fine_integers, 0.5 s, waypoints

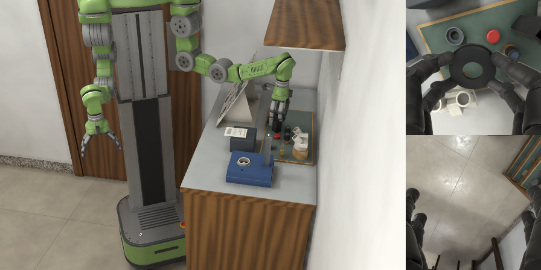R 372 -268 123, 0 0 -100, 0 100 0, 126, tips 18 -74 147, 18 74 147, -18 74 147, -18 -74 147. L 419 528 171, -1 0 -100, -70 71 1, 42, tips 19 28 146, 18 -30 146, -18 -28 146, -18 27 146. Base. Camera 1933 -293 1155, -80 24 -54, 30 95 -1
37240,-26795,12341,1,-31398,14,12610,1843,-7383,14668,1842,7366,14673,-1842,7366,14673,-1842,-7364,14674,41904,52753,17054,11907,-29002,-106,4171,1927,2772,14596,1842,-3000,14599,-1842,-2813,14613,-1842,2674,14599,0,0,0

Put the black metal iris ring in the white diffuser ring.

37228,-26800,12340,0,-31394,-2,12610,1842,-7381,14669,1842,7362,14675,-1842,7362,14675,-1842,-7362,14675,43593,50472,14506,11913,-29038,-19,2683,1868,1272,14124,1942,-599,13899,-1742,-508,13873,-1742,474,13899,-2,2,-1
